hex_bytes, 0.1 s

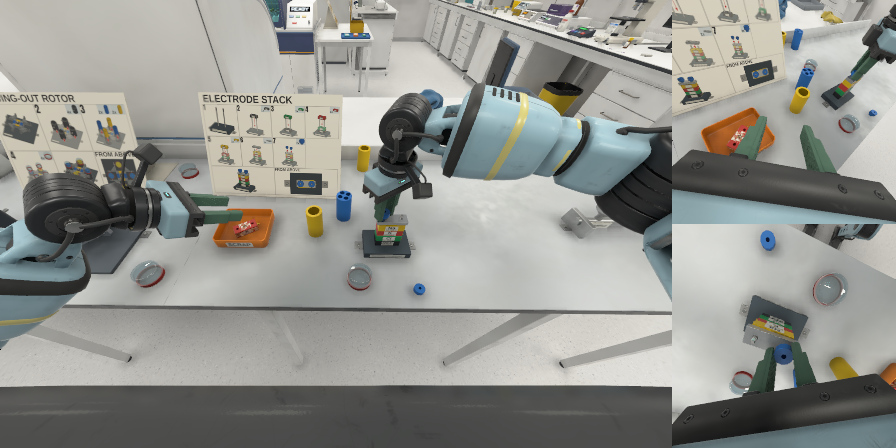R 112 370 361, 0 100 1, -83 1 -56, 22. L -218 320 323, 59 57 57, 70 0 -72, 48. Base. Head 0 49. Camera 500, 0 75 66, 100 0 0

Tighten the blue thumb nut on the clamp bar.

800800800802800837FFF80080080080080080090E800800800800800
